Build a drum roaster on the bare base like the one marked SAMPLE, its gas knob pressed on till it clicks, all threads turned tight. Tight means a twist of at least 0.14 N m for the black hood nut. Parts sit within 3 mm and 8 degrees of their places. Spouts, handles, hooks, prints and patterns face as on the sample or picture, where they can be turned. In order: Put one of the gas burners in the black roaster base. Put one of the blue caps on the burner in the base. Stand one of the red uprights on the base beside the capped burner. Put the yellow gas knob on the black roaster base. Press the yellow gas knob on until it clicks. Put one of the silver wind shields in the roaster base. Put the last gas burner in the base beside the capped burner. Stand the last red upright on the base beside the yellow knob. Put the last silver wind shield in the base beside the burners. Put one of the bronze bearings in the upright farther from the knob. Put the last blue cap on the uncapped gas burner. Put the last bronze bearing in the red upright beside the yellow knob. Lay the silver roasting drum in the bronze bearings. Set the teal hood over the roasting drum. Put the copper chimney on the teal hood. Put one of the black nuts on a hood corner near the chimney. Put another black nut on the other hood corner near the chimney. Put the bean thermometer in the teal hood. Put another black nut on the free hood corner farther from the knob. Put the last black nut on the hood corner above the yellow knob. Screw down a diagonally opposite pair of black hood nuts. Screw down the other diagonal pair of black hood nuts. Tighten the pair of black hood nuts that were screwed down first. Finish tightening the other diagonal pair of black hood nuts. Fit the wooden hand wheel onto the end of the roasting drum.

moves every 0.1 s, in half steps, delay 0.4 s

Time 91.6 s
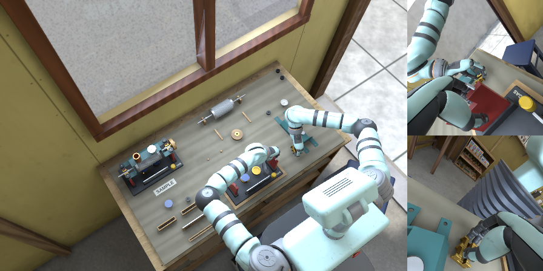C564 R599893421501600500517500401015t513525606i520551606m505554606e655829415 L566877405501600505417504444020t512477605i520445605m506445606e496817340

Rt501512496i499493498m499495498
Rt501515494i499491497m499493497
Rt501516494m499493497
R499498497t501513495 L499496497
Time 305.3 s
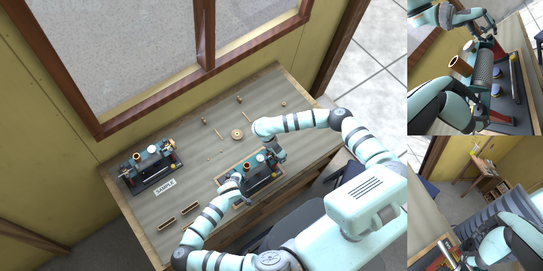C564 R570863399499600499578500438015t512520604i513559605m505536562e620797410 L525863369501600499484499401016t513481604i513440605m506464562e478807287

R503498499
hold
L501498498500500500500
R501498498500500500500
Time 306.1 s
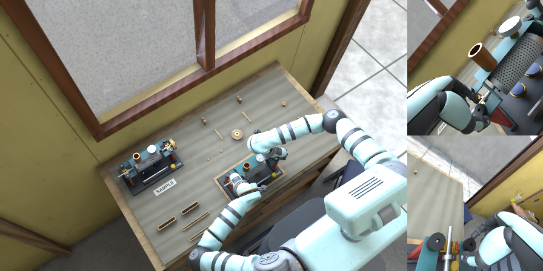C564 R570863399500600500600500497015t512520604i513559605m505536562e614796408 L525863370500600500547500412016t513481604i513440605m506464562e491825289

R503496499
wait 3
R501498498500498500500t500505500i499495500 L501498498500498500500t500496500i500504500
R501498498500494500500 L501498498500494500500
R503498499500492500500i500495500 L503498499500494500500i500505500
Rt500499500i500494500 L503498499499494502500t500501500i500505500
Ri500494500 L501498498500498500500i500505500
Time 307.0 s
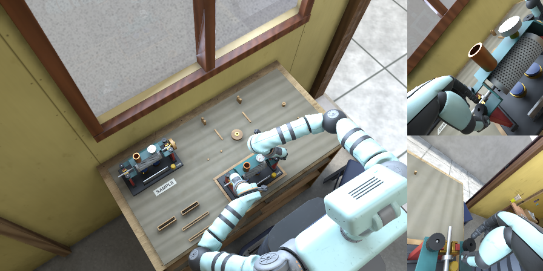C564 R570863399500600500600500497015t512520604i513559605m505536562e614796408 L525863370500600500547500412016t513481604i513440605m506464562e491825289

R501498498500504500500t500501500i500498500 L501496498502504501500i500505500
R501498498502506501500t501507498i501495498m500500499 L501496498502506501500t500499500i500501500
R501498498502510501500t501512497i501492496m500500497 L501498498500510500500t500495499i501505498
R501498498500528500500t501513497i502489496 L504498498500528500500t500493499i501506498m500500498
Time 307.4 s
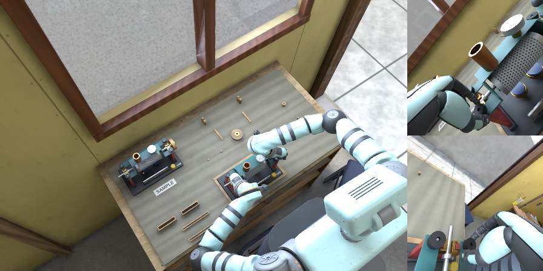C564 R570863399500600500600500502010t512522605i513554606m505536562e614796408 L525863370500600500551500414011t513478604i513445605m506464562e492826290

R501496498500552500500m500500497 L504498498500552500500t501495499i501504498m500500497
R502496497499580502500m500500497 L503498499498580499500i501505499
R502498497499602502500t502511497 L502498497498604499500t500495499i501506498m500500497
R501498498500610500500m500500497 L502496497498612499500t499494499i501508498m500500497
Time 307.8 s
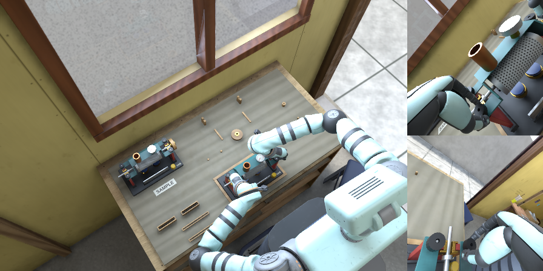C564 R571863399500600501600500497009t513523604i513553605m505536562e614796408 L525863370500600500547500412011t513479604i513447605m506464562e491825289

R503496499500610500500 L502496497498610499500t499492498i501510497
R503496499499608502500 L499496497501608498500t500492498i502511497m500500497
R503498499499604502500m500500498 L497496501501604498500t500491498i502512497e498462550
R503496499499606502500 L500496500498606499500i502512496m500500497
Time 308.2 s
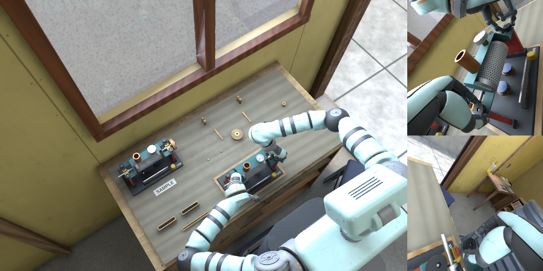C564 R570863399500600500582500443008t512524604i513552605m505536558e617796409 L525863369499600499491499400009t514477604i513447605m506464559e480811287

R501496498499610502500 L501496498498614499500
R501498498502614501500t504511497m500501498 L501496498499618497500m500499498
R502498501502614501500 L501496498498616499500
R503498499501610503500 L501496498500612500500
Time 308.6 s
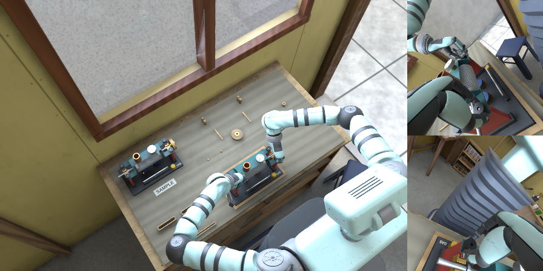C564 R570863399500600500514500401008t511524604i513552605m505536556e632798412 L525863369499600500421499438008t514476604i513447605m506464555e475796295

R503498499501604503500 L500496500499606502500
R502498497499600502500e548506486 L500496500499604502500
R503498495500598500500e543550467 L500496500499604502500
R503498495502602501500 L500496500499606502500
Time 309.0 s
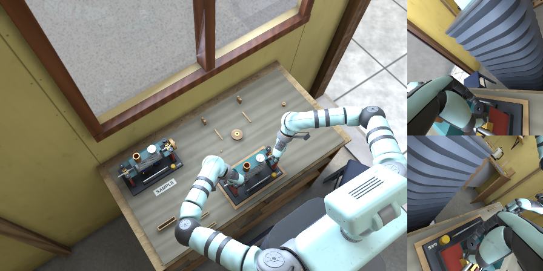C564 R570863399501600501434501425008t512524604i513553605m505537553e652798412 L525863369500600500402500519008t514476604i513447605m506463553e482798310

R501498498503610502500 L501494498499612502500
R501498498503608502500 L501496498501608503500
R501496498504588500500 L502496501501588503500t497492498
R501496498504560500500 L500496500499562502500
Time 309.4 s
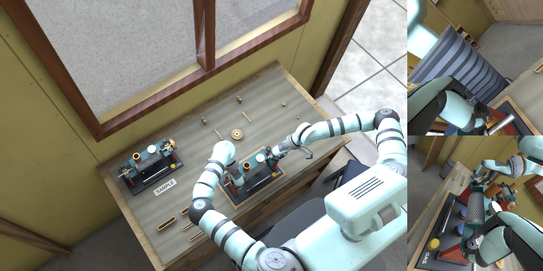C564 R570863399501600499400501493008t512525604i513553605m505537553e663801408 L525863369501600501445500583008t514476604i513447605m506463553e493796325

R501496498503530499500 L500496500499532502500
hold
hold
hold
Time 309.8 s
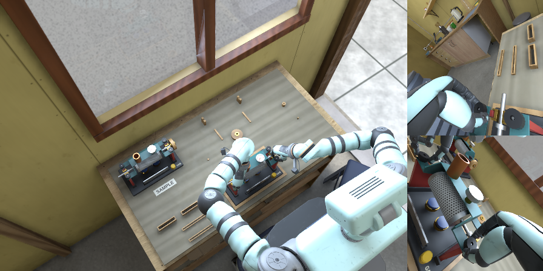C564 R570863400500600499423500564008t513525604i513554605m505537553e662819398 L525863369501600500517499599008t514475604i513447605m506463553e500795332

hold
hold
hold
R499496497
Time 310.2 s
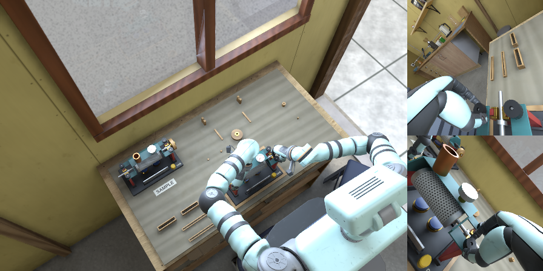C564 R570863400500600500432500573008t513525604i513554605m505537553e660822396 L525863369500600500530500595008t512476604i513447605m506463553e500795333

Lt501492498i502512497
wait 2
R501496498500504500500t502509498i501489497 L503496499500504500500t500493498i502512496
R501496498500502500500t501504499i501495499 L503496499500502500500t500497499i501505498
R501496498500482500500t500499500i500501500 L503496499502482501500t499500500i500499500
R502496497500456500500 L503496499502456501500t500501500
R502498497500428500500t500499500i500502500 L503496499500428500500t500502500i500498500
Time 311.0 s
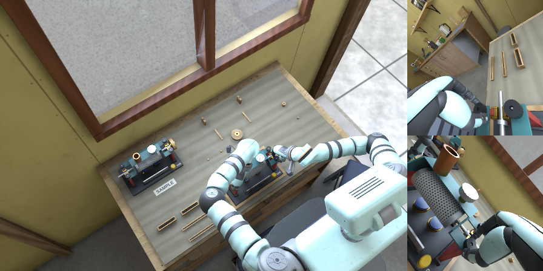C564 R570863400500600500432500573008t513525604i513553605m505537553e660822396 L525863369500600500531500595008t513476604i513447606m506463553e501795333

R500498496500406500500t500498500i500501500 L501496498500406500500t500503500i500499500
R499498497500398500500t500497500i500502500 L499498497500398500500t500504500i500497500
R501496498498396499500 L499498497501398498500t500502500i500497500
R500494500498396499500 L499498497501396498500
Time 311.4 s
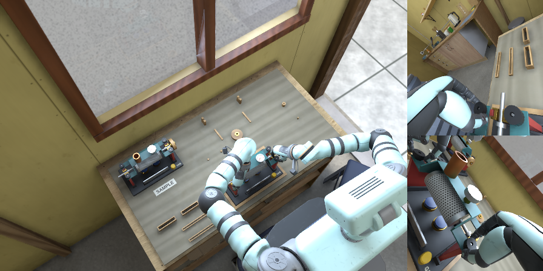C564 R570863399500600500417500556011t513523604i513556606m505537553e662819398 L525863369500600500509500600010t512476604i513444606m506463553e500795333

R499494502500398500500 L499498495501396498500t500501500m500501504
R498494499499398502500i500501500m500500502 L499498495503398499500m500501506
R499494495497394501500t500499500m500500505 L500498496502396501500m499501507
R500494496498394499500 L500498496501396498500m499500505e457502423
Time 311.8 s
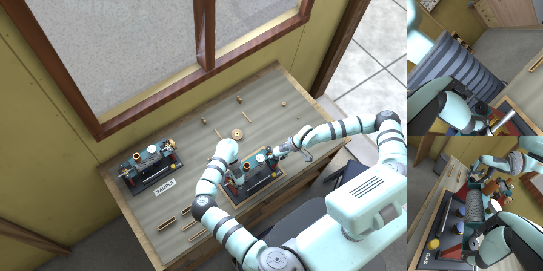C564 R571864399501600501402501482014t513521604i513558606m505537553e663801408 L525863370499600500437500577015t512480604i513441606m506463553e493796326

R500496496498394499500m500500505 L499498497501396498500m500500504
R500498496498394499500m500501503 L499498497503396499500m500500502
R501498498501396498500m500500502 L499498497502396501500
R501496498503398499500m500500502 L502498497502400501500m500499501
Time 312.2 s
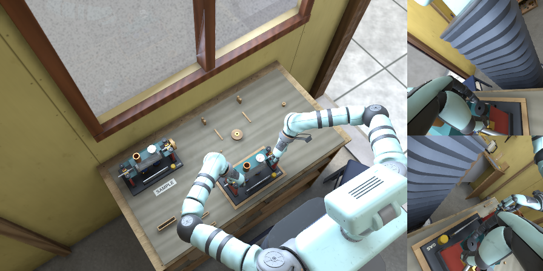C564 R570863399500600501443500418015t513520604i513559606m505537556e652797413 L525863370499600500400499509015t512480604i513440606m505464559e483798311

R504496498503398499500 L506496497503402499500e497522459
R503498499502396497500 L508496495502402497500
R503498499504396498500m500500501 L504498498503398499500
R503498499503396499500m500500501 L500498500502394501500
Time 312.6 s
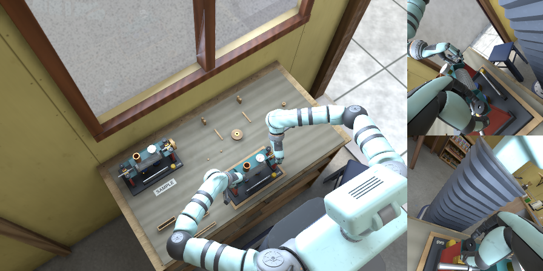C564 R570863399499600500517500402016t513520604i513559606m505537560e634797413 L524863370498600499424498435016t512480604i513440606m505464561e475795297

R503498499503396499500 L499496502503396502500
R502498501503414499500m500500501 L502496501502414504500
R502498501501438498500 L503496499501436503500
R502498501501466498500 L501498498499464502500
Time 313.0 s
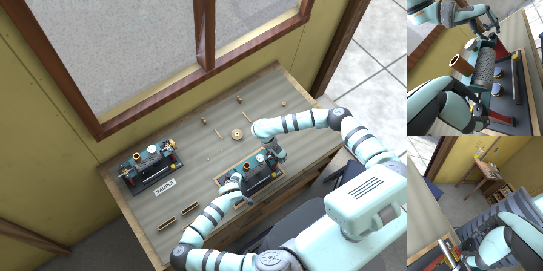C564 R570863399499600500582501442016t513520604i513559606m505537561e619796410 L525863369501600499489499401016t512480604i513440606m505463562e477805288

R501496498 L501498498
hold
hold
hold
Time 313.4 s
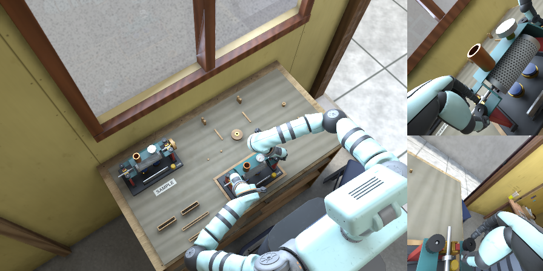C564 R570863399500600500600500496016t513520604i513559606m505537562e614795408 L525863370501600501545500411016t512480604i513440606m505463562e487821290

R503498499
hold
R504498500
hold
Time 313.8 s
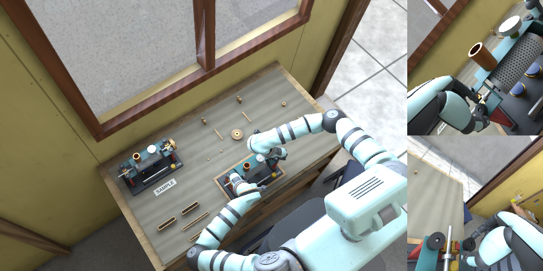C564 R570863399500600500600500498016t513520604i513559606m505537562e613795408 L525863370500600500547500412016t512480604i513440606m505463562e489822290

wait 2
R501498498500496500500t500504501i500494500 L501498498500496500500t501496500i500506499
R501498498500494500500 L503498499500494500500
R502498497500494500500t500504500i500493499 L503498499499494502500i500506500
R502498497500494500500t500501500i501493500 L501498498499494502500t500501500i500504500
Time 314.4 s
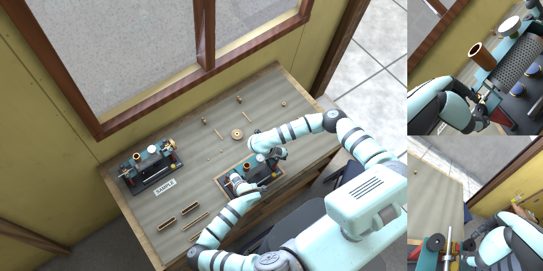C564 R571863399500600500600500497016t513520604i513559606m505537562e614795408 L525863370500600500547500412016t512480604i513440606m505463562e489822290

R503498499500498500500t500504499i500497499 L501498498500498500500i500504500
R503498499500504500500t500508498i501493498m500500499 L503498499500504500500t500499500i500501500
R501498498502508501500t500513496i501490496m500500497 L503498499502506501500t501494499i501505498m500500499e489490503
R501498498502510501500t501514496i502488496 L501498498502510501500t501491498i501508497m500500497e486486501
